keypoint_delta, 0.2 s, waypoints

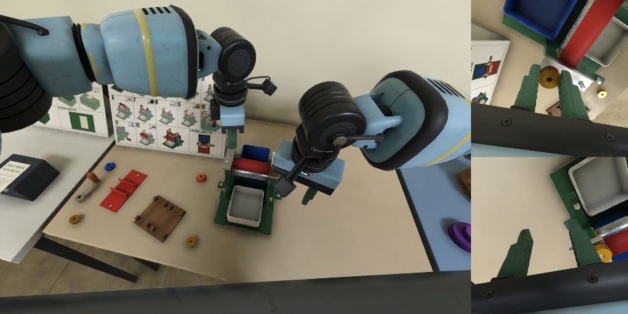R 126 376 210, 0 100 0, -88 0 47, 44. L -9 357 353, 0 100 0, 7 0 -100, 24. Base. Head -3 50. Camera 1348, 0 77 64, 100 0 0

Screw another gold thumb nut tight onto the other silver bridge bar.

R500500500 L500510500498500523502500477 B500500500
